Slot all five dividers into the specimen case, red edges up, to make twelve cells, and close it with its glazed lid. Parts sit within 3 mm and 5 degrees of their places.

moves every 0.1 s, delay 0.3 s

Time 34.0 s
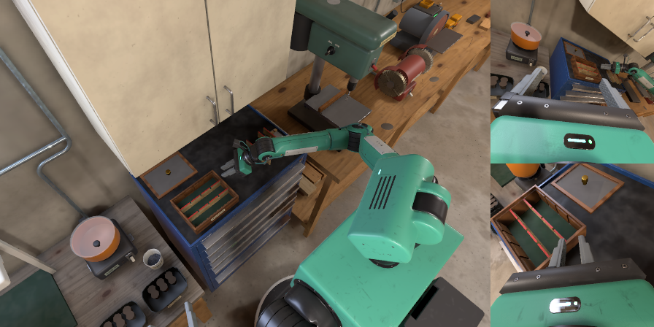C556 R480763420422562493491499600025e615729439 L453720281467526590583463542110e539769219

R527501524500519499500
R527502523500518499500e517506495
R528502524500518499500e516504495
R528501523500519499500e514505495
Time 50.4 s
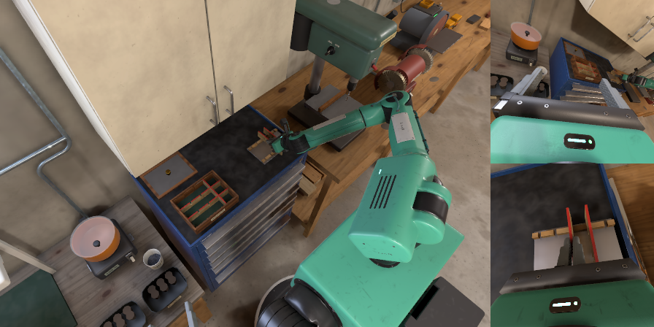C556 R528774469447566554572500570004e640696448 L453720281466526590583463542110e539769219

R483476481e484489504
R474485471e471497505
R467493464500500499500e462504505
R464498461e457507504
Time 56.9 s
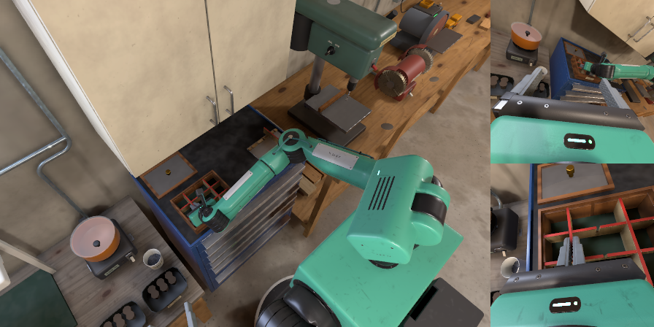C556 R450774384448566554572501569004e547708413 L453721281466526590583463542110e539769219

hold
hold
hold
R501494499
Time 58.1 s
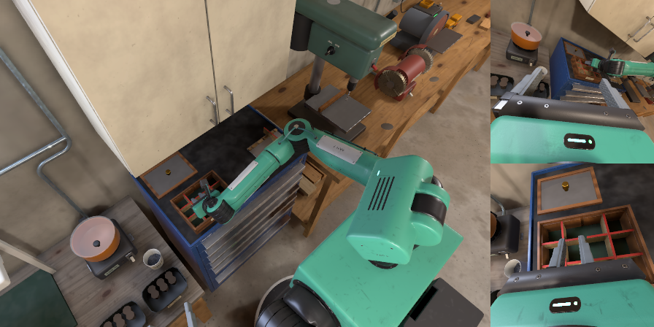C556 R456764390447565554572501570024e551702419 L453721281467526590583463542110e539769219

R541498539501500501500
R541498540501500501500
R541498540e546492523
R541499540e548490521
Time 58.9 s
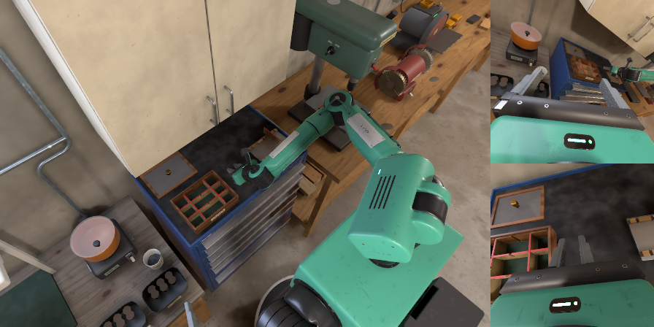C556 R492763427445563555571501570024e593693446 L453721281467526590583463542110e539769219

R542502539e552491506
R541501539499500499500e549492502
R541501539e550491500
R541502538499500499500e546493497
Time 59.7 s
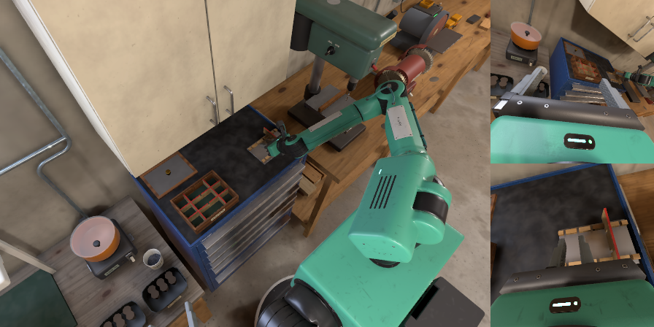C556 R524764459446564555571500570024e632687450 L453720281466526590583463542110e539769219

R515499514
R508500507e509504497
R504501503e505507498 Le501498501
R502503500e502507499
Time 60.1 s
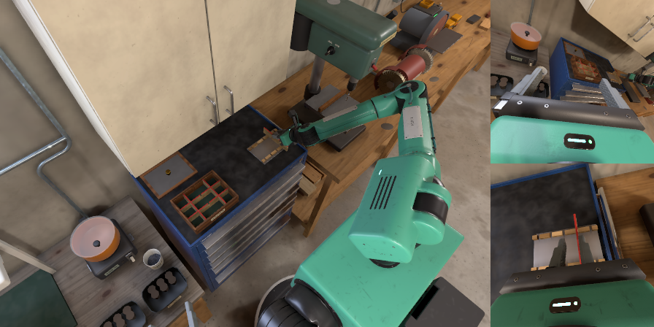C556 R536765472447565554571500570024e647684447 L453720281466526590583463542110e539769219

hold
hold
hold
hold
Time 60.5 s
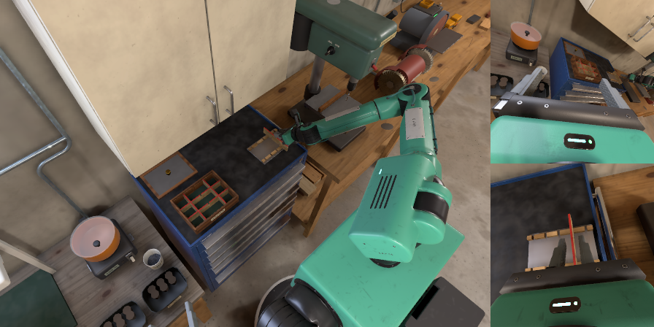C556 R538766473447566554571500570024e650687446 L453720282466526590583463542110e539769219

hold
hold
R499499498
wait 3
R499505501
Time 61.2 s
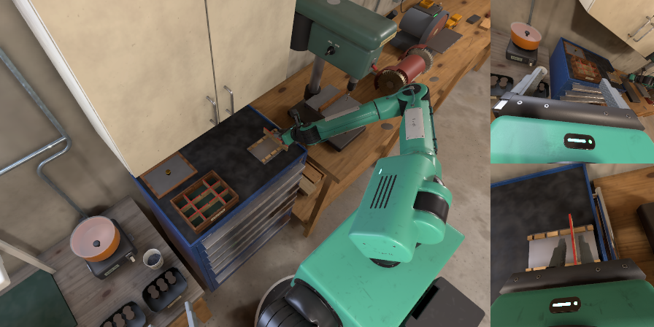C556 R537766473447565554571500570024e650687446 L453720281466526590583463542110e539769219

R497511503
R496516504
R496517504
R496516503
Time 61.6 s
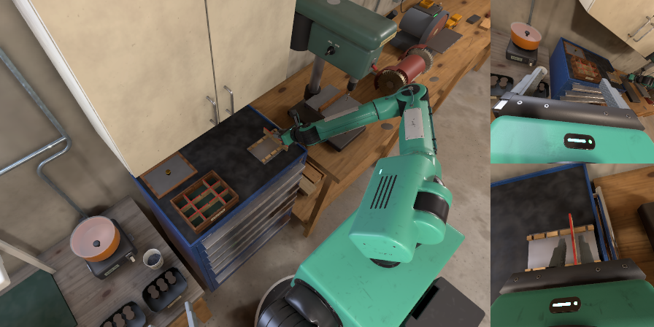C556 R537767473447566554571500570024e649687447 L453720281466526590583463542110e539769219

R497511503500501499500
R500505501e497507500
R500501499500500500500
hold
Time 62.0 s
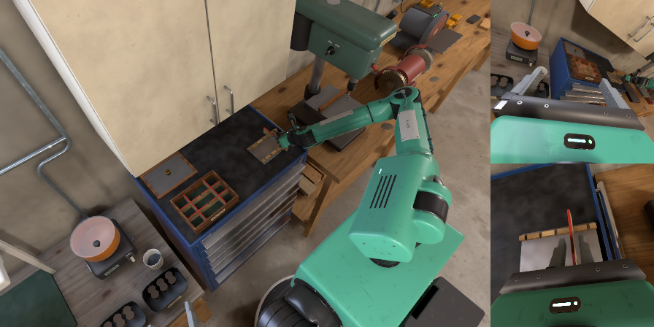C556 R535775475447566554571500570024e646691447 L453720282466526590583463542110e539769219

hold
R501498499500500500476
hold
hold
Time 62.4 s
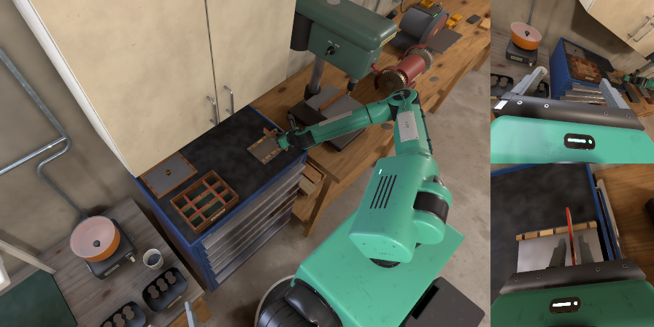C556 R535776475448566554572500570024e645693447 L453720281466526590583463542110e539769219

hold
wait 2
R500497499
R500491499
R500483499
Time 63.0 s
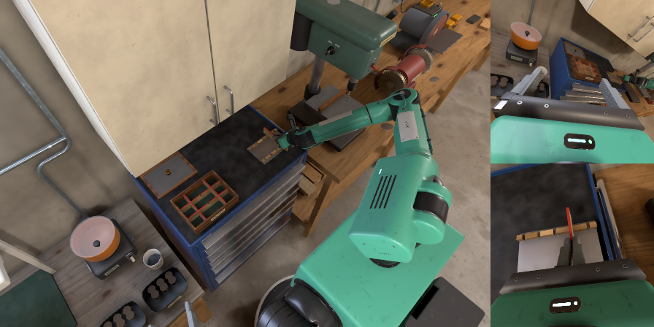C556 R535776475448566554572500570004e645693447 L453720281466526590583463542110e539769219

R500473499
R497467496e505485500
R486473483e492488503
R473484470e475495506 Le498501500
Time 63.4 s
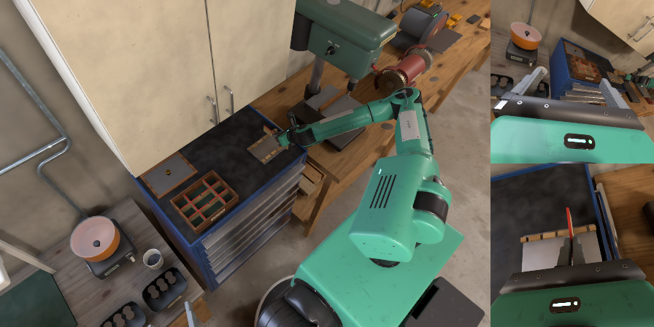C556 R535769476448566554572500570004e647690447 L453720282466526590583463542110e539769219

R465493463e463501508
R462497460e458505507
R461499459499500500500e455507505
R463500458e454507503
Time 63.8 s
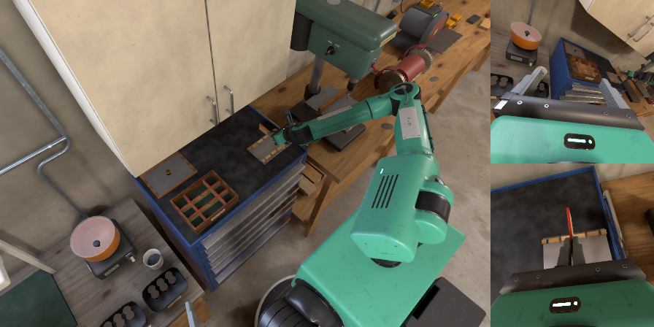C556 R525761465448566554572500570004e639687449 L453721281466526590583463542110e539769219

R463499458e450508500
R463499458e450507498
R463499459500500499500
R462499459
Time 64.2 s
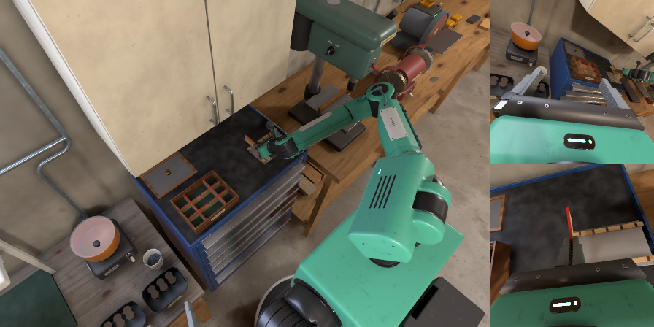C556 R509761448448567553572501570004e619690450 L453720281466526590583463542110e539769220

R462499459e449509489
R463500459e449507486
R464499459e450507483
R464499459499499500500e452508480
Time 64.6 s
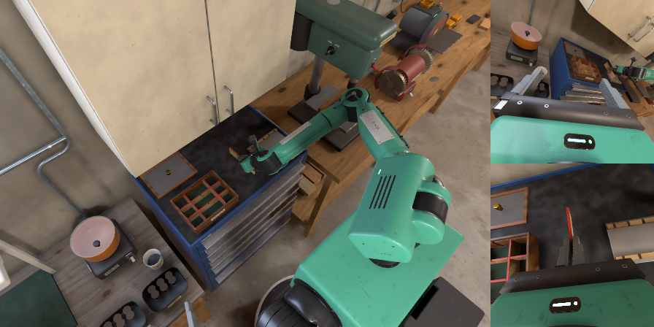C556 R492761430449567553572500569004e597694447 L453721281466526590583463542110e539769219

R463499459e452506477
R463500460
R467500462500500500500
R470500466
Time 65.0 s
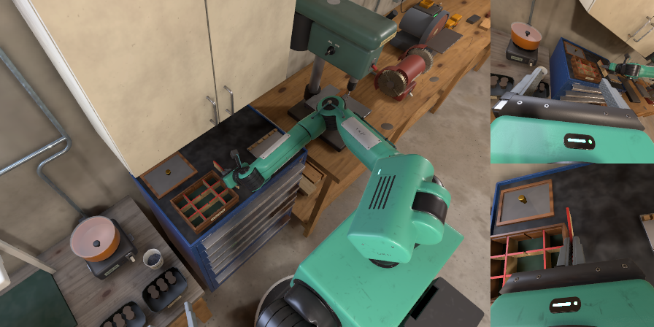C556 R479761415449568552572500570004e581696441 L453720281466526590583463542110e539769219

R476500472
R482499478e477501482
R489498486
R494499492
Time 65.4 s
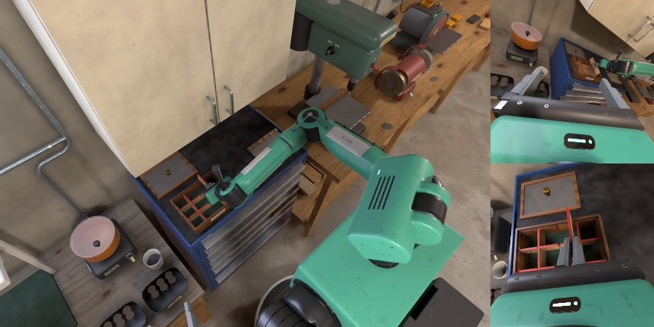C556 R464762399449568552572500570004e563700430 L453721281466526590583463542110e539769219

R498500497
R500500498
R501500499
hold
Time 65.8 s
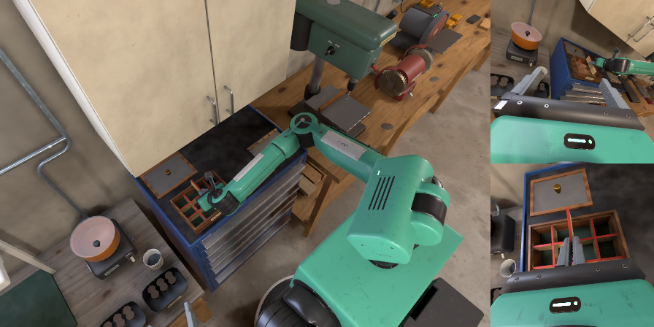C556 R459762393449568552572500570004e556700425 L453721281466526590583463542110e539769219

hold
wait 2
R502499501
R503499501
R503499501
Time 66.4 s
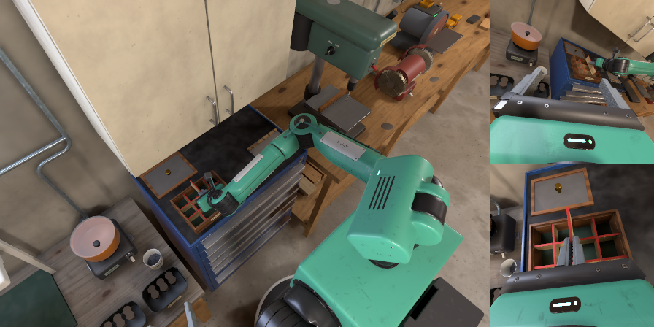C556 R459762393449568552571500570004e556701424 L453721281466526590583463542110e539769219

hold
hold
hold
R502499499
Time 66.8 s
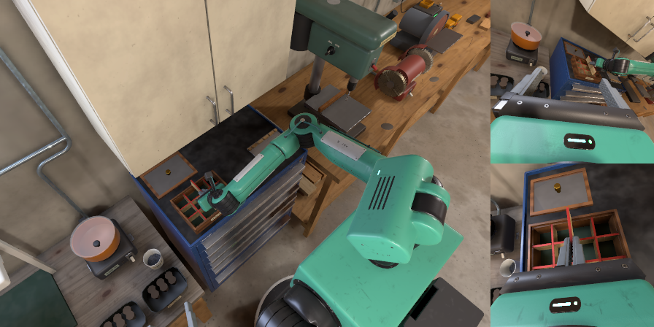C556 R459762394449568552572500570004e556701425 L453721281466526590583463542110e539769219

R503500498500501500500
R503501498
R502502499
R501503500
R501502501
R501501501
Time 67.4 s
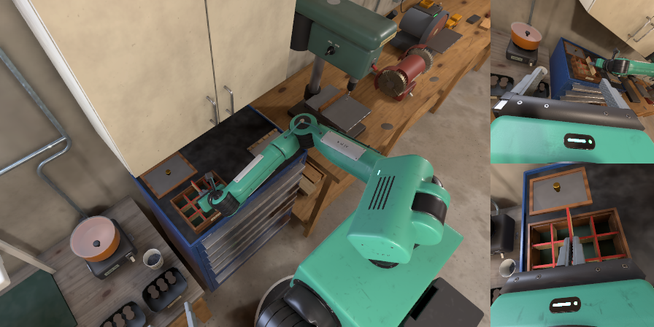C556 R460763393449568553572500569004e556701424 L453721281466526590583463542110e539769219

R502502500501500501500
R502503499502500502500
R502503500
R502503500
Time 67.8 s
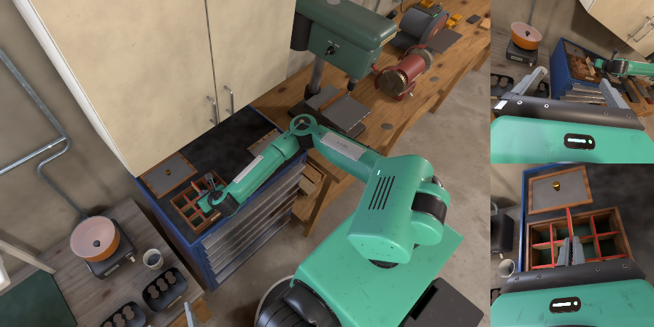C556 R459764393449568553572500569004e556702424 L453721281466526590583463542110e539769219

R502503500
R501504500
R501504501
R501505500
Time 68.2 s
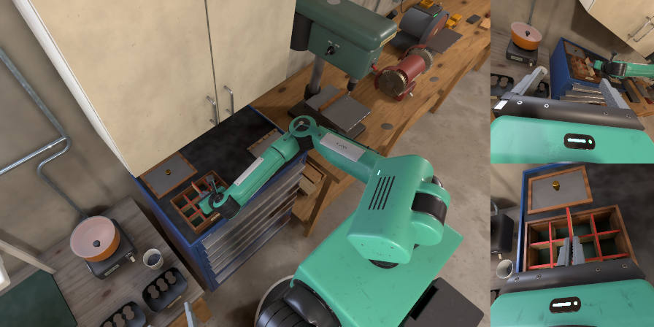C556 R460766393448566554572500569004e556703424 L453721281466526590583463542110e539769219

R502505500
R502505500
R502504500
R502504500
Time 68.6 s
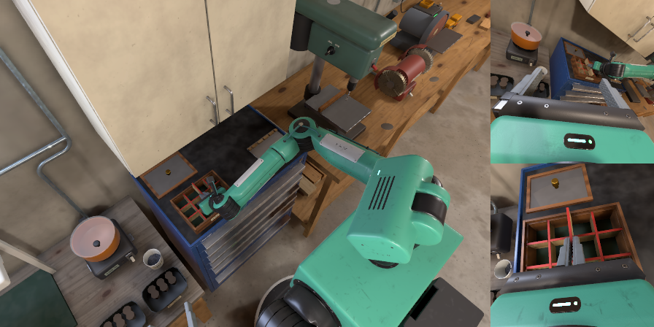C556 R460768393448566554572500569004e556704423 L453721281466526590583463542110e539769219

R502505500
R502505500
R501505500
R501504500
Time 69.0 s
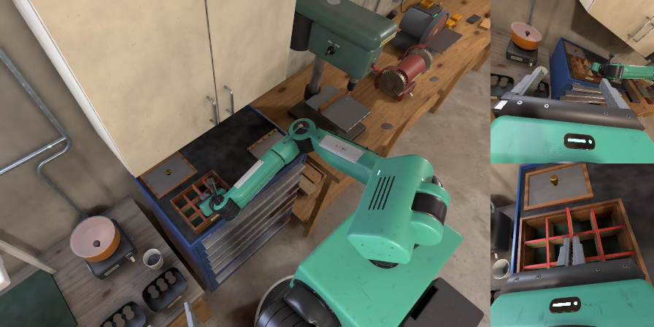C556 R460771393448566554572500569004e556706423 L453721281466526590583463542110e539769219

R502504500
R502504500
R502503500
R502502500
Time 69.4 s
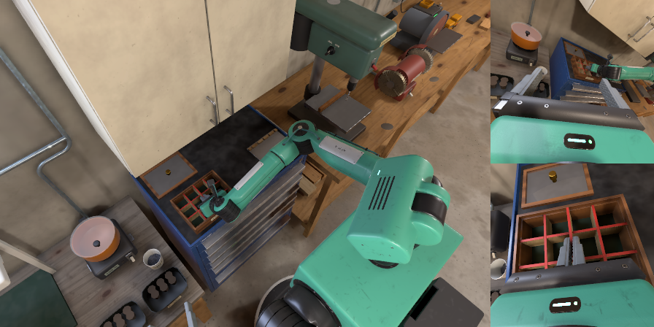C556 R460773393448566554572500569004e556707422 L453721281466526590583463542110e539769219

hold
hold
R501499500500500500520
hold
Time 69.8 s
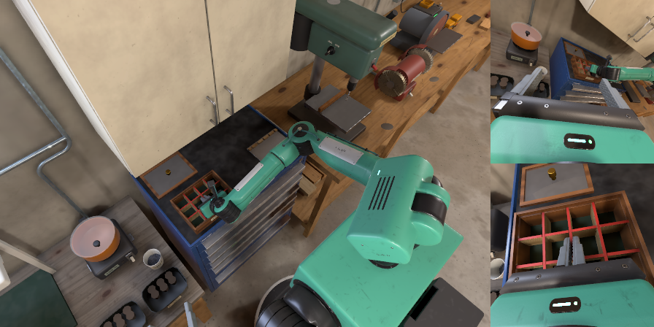C556 R460775393448566554572500569004e556709422 L453721281466526590583463542110e539769219

hold
hold
R502498500
R502492500
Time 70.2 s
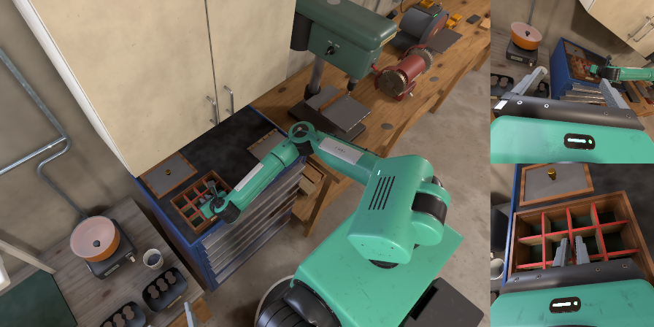C556 R460775393448566554572500569024e556709422 L453721281466526590583463542110e539769219

R501485500
R498476503e498484503
R492471507501499501500
R480476517502496502500
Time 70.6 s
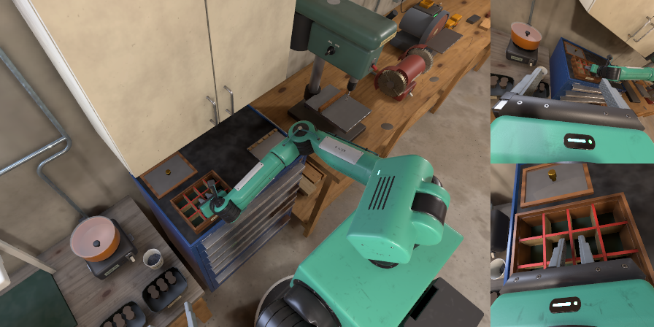C556 R460772393448566554572500569024e556707423 L453721281466526590583463542110e539769219

R470487527503495503500
R464493534503494503500
R463497533502494503500e493496495
R463500533501494502500e491498492
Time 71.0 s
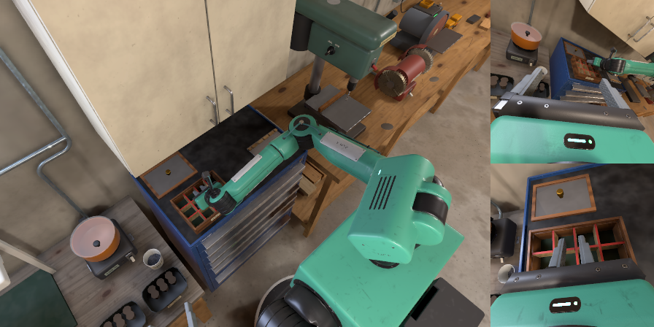C556 R453763398445564553570500572024e555702424 L453721281466526590583463542110e540769220

R463503532500493501500e489501489
R465505531500493500500
R467506530500494500500
R471505526499495500500
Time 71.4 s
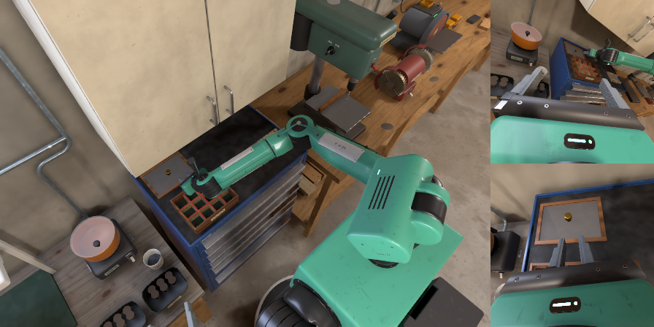C556 R436764413439561550563500577024e553700422 L453721281466526590583463542110e539769219

R477504520499496500500
R486501513500497500500
R493499507500498500500
R498501503
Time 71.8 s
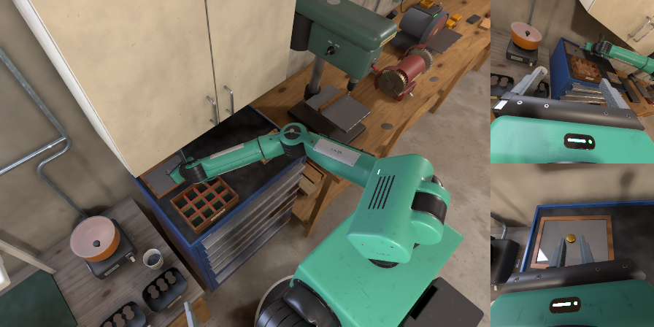C556 R421767425436563544557500582024e545703413 L453721281466526590583463542110e539769220

R500503501
hold
R501500499
hold
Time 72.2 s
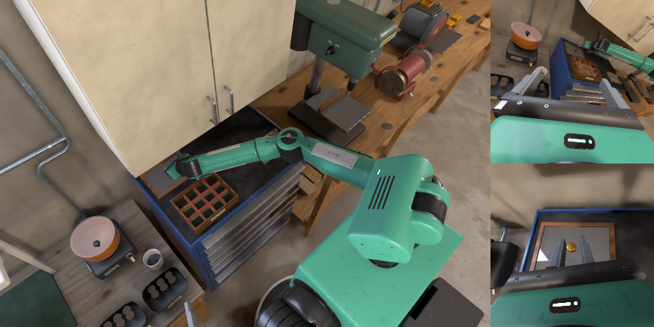C556 R419768428435563543555500583024e544704410 L453721281466526590583463542110e539769220

hold
R500506500500500500522
R498513500
R495518499
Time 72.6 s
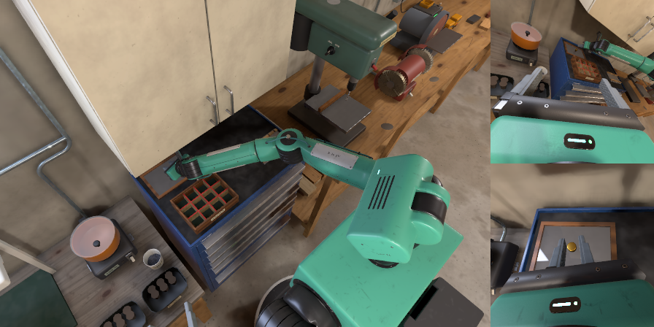C556 R418768427435563543555500583024e544704410 L453721281466526590583463542110e539769220

R494519500500500500500
R496518501
R498512502
R500505501
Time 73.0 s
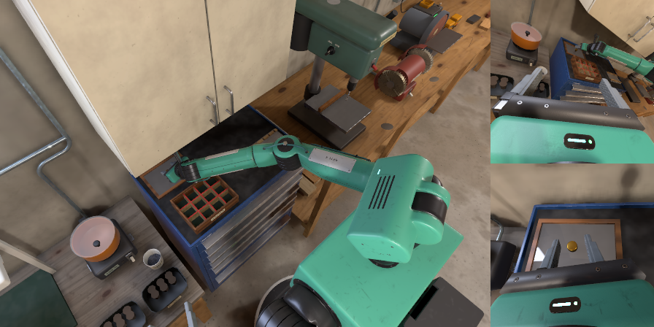C556 R416775427435563543555500584046e541708405 L453721281466526590583463542110e539769220

hold
hold
R502499500
hold
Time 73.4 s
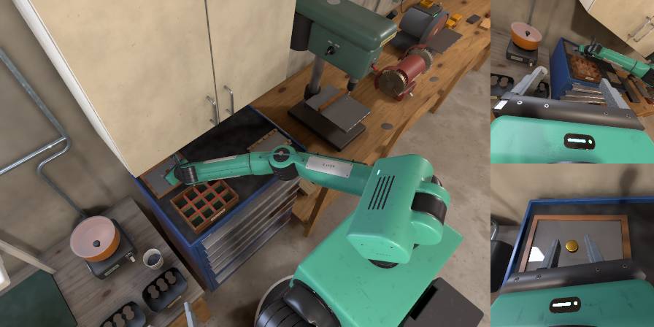C556 R415780428435563543555500584046e538712398 L453721281466526590583463542110e539769220

hold
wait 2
R503498500
hold
R503498499
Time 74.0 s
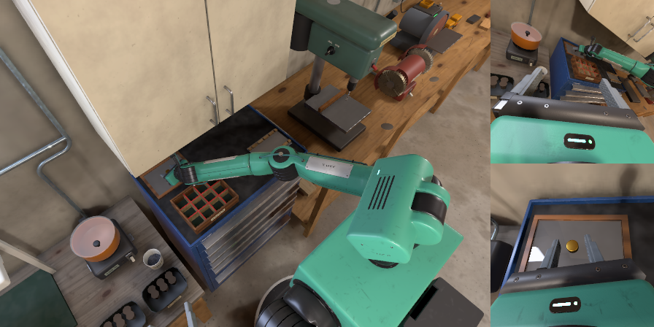C556 R415780428435563543555500584046e538712398 L453721281466526590583463542110e539769220

hold
hold
hold
R502498500500500500460
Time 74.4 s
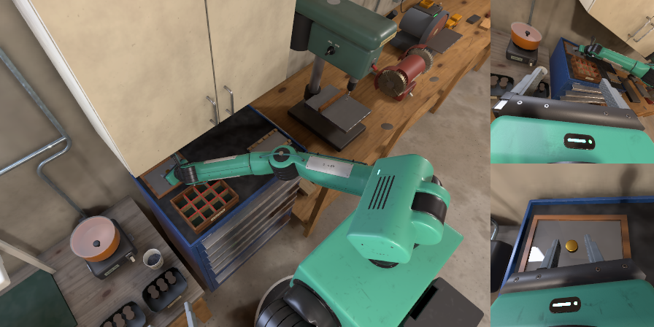C556 R415780428435563543555500583046e538712398 L453721281466526590583463542110e539769220

R502499500500500500460
R502499499500500500460
R502499499500500500477
hold
hold
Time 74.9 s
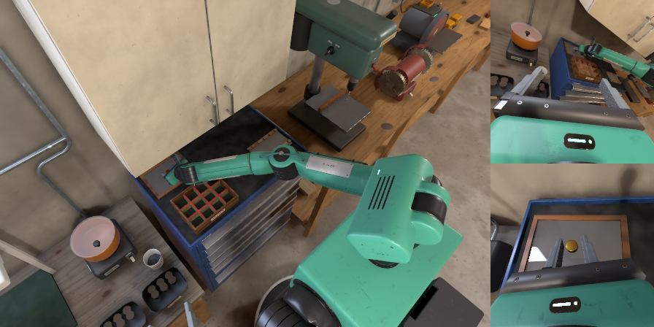C556 R415779428435563543555500583021e538712398 L453721281466526590583463542110e539769220

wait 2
R502494499
R502488499
R502478500
R503468500
R507464497
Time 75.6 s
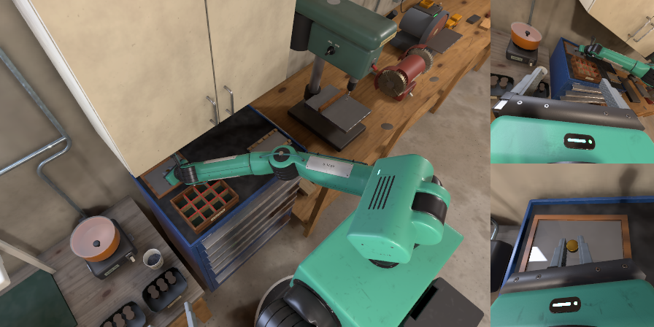C556 R415779428436563543555500583021e539711400 L453721281467526590583463542110e539769220

R513468490e511476525
R523478482
R535490473
R542498468
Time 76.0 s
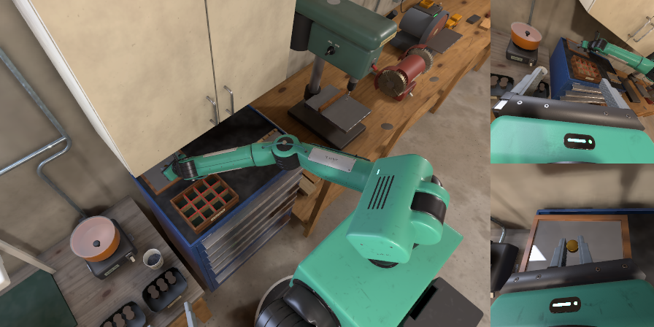C556 R416766427435563543555500583021e542702409 L453721281467526590583463542110e540769220

R543500466
R543501466
R543502465e518499516
R541502467e514499512
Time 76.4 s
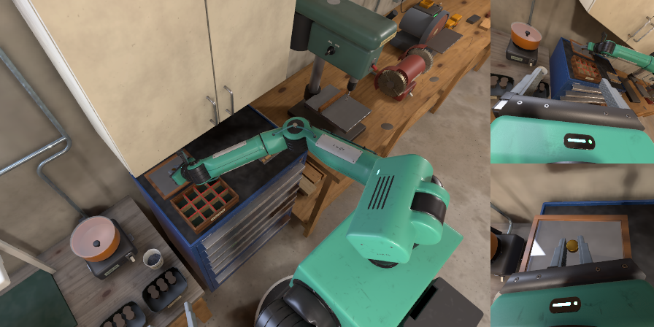C556 R429762417435563543555500584021e550698420 L453721281467526590583463542110e539769220

R538500469e511501509
R533500474e510504507
R527501479e506503504
R519501485e503501502
